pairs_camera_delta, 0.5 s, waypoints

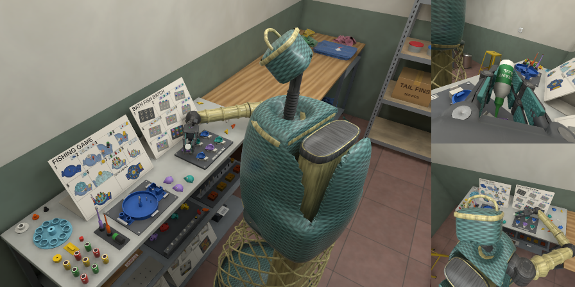R -137 15 1694, -5 68 -73, -100 -5 2, 29. Camera 1137, 3 -79 -61

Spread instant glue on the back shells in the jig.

position x=-1 y=+16 z=-1 rotation rx=+0.0 ry=+0.1 rz=+0.1 grip=-28
